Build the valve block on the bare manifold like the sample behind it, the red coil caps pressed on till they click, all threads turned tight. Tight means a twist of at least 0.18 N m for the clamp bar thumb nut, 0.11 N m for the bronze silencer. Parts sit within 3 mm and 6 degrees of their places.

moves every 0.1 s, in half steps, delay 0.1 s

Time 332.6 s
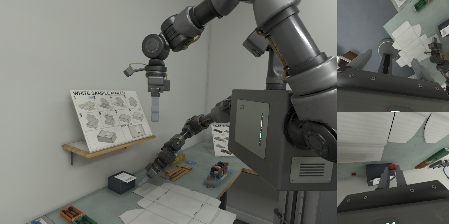C507 R466632508434575496499494400017e545556564 L487525407500600500492500600110e542439364

R587486555526452491500
R587486555528448490500
R586488557531442489500
R588490558533436488500
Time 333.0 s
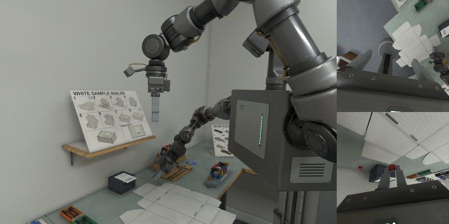C507 R484630520443581488536512407017e557539573 L487525407500600500492500600110e542439364

R589488556536430487500
R589490556536426487500
R590490559536420487500
R588490558533416488500
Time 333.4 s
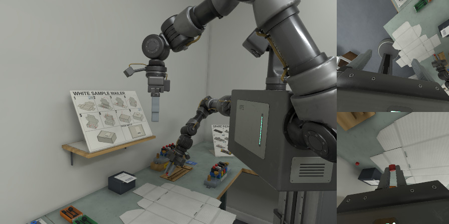C507 R503627532458589483579527445017e566523577 L487525407500600500492500600110e542439364

R587490555529414489500
R589490556523414488500
R588490558519414486500e531454498
R592490559514414487500e528458497
